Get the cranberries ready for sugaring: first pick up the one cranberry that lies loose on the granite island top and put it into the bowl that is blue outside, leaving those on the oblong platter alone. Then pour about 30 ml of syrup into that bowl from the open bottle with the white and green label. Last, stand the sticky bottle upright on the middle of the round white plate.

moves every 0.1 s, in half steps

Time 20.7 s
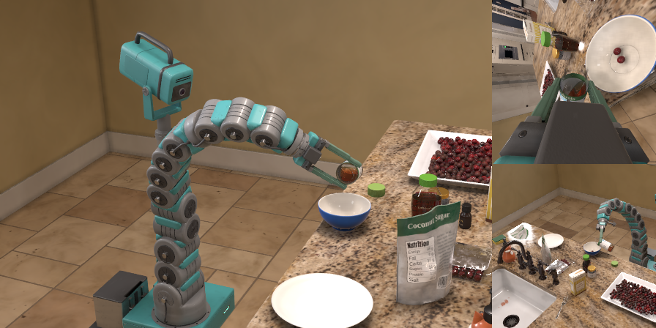C524 R557686653583555504445583488053e452671681

R498498499525500492500
R498496499527498493500
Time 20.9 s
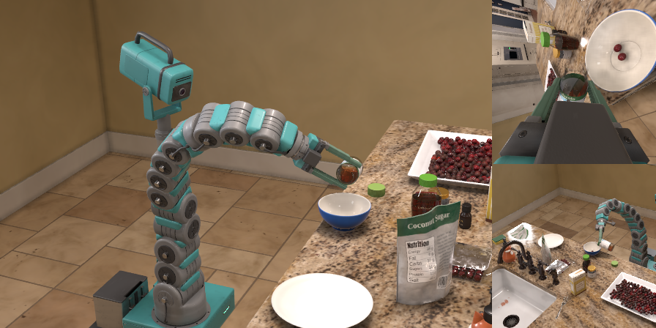C524 R557686653585553509448585496053e451672678

R498496499524498494500
R500496500520500495500
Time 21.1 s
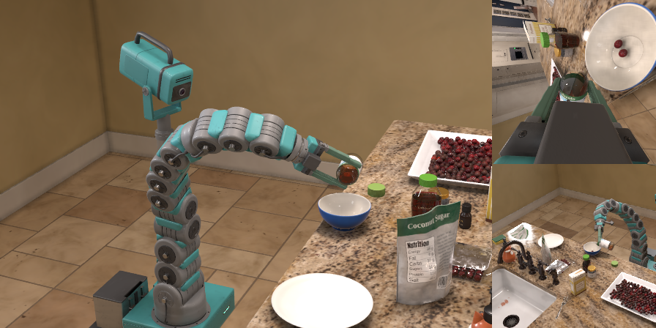C524 R557686652586550514449586504053e451673674

R498496501511500497500
R498498501507500498500
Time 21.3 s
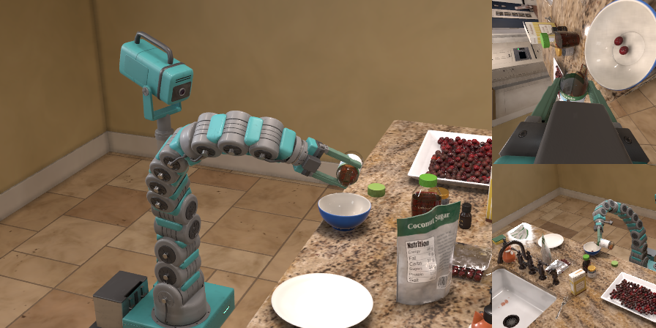C524 R557686652586548516450586508053e450674673

hold
R498498499504500499500
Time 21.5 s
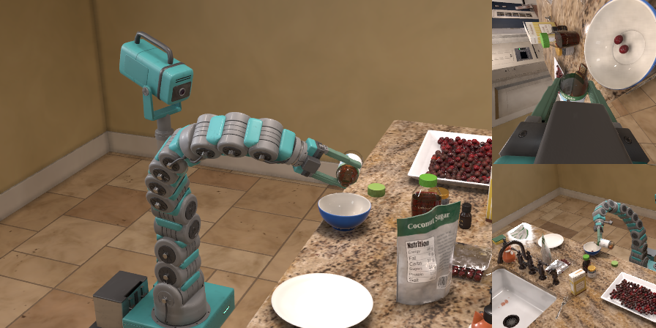C524 R557686652586547517451587510053e450674673

R498496499504500499500
hold
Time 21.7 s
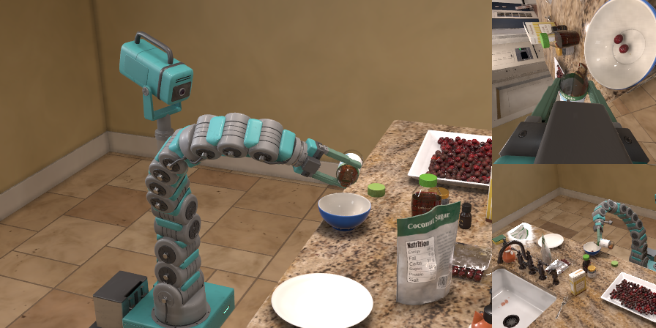C524 R557685652587547518451586511053e450675672

R498498501502500499500
R498498501504500499500
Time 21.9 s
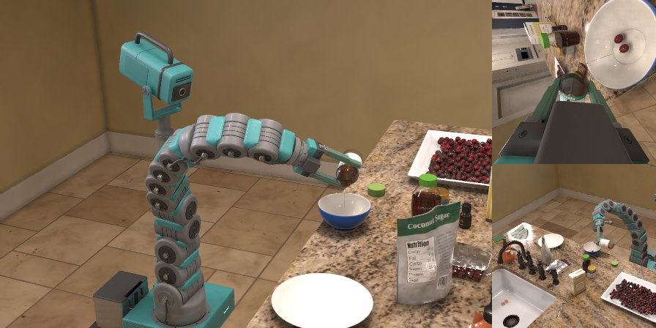C524 R557685652587546518451587512053e450675672

R498498499504500499500
R500498500504500499500
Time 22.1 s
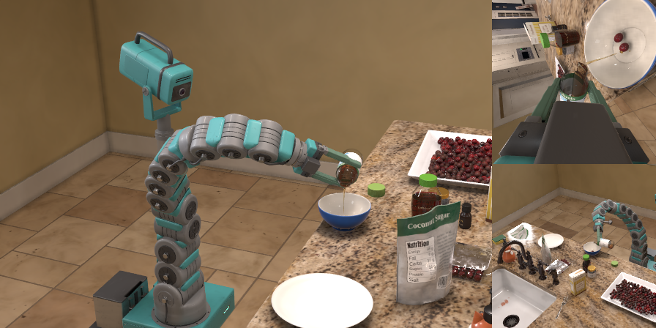C524 R557685652587546519451586513053e450675671

hold
R498498499502500499500
